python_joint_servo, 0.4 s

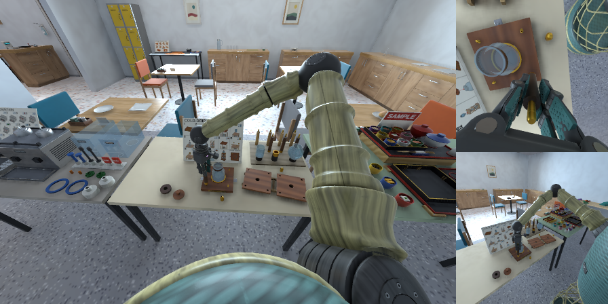R joints 119 38 43 113 -77 -56 -149, 681 -177 156, 0 1 -100, -51 86 1, 21. Torso joints 635. Base. Head -27 41. Camera 126 -39 772, 67 -34 -66, -45 -89 0
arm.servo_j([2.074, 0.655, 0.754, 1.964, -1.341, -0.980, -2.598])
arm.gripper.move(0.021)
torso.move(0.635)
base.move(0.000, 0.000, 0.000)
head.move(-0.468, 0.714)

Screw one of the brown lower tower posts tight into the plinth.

arm.servo_j([2.061, 0.648, 0.746, 1.960, -1.352, -0.964, -2.592])
arm.gripper.move(0.000)
